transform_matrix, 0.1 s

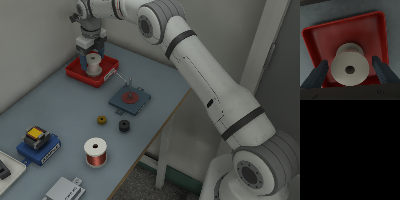R 676 -391 54, 3 -1 -100, -27 -96 0, 82. Base. Camera 188 480 821, 20 -69 -70, -94 -33 5
matrix: 0.964 -0.265 0.029 0.676 -0.265 -0.964 -0.011 -0.391 0.031 0.003 -1.000 0.054; gripper: 0.082
base: 0.000 0.000 0.000

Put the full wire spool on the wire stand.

matrix: 0.964 -0.265 0.028 0.676 -0.265 -0.964 -0.011 -0.391 0.030 0.003 -1.000 0.067
